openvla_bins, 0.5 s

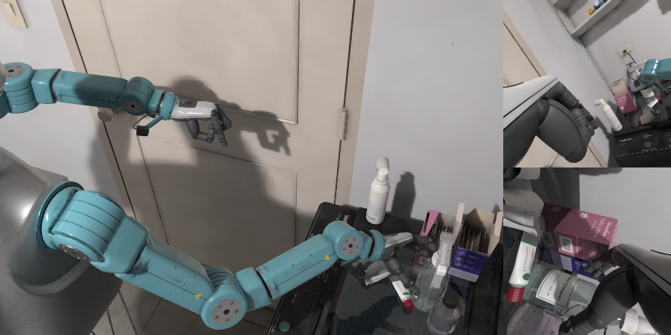R 382 233 1138, 70 72 1, 60 -60 53, 86, tips 15 -4 124, 21 97 126, 4 97 125. L -65 -60 1202, 56 71 42, -82 43 37, 0, tips 21 -44 80, 17 -47 124, 6 -43 75. Camera 1090, -5 -70 -71

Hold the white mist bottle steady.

73 74 152 122 101 90 228 128 128 128 128 128 128 128 128 128 128 128 128 128 128 128 0 128 128 128 128 128 128 128 128 128
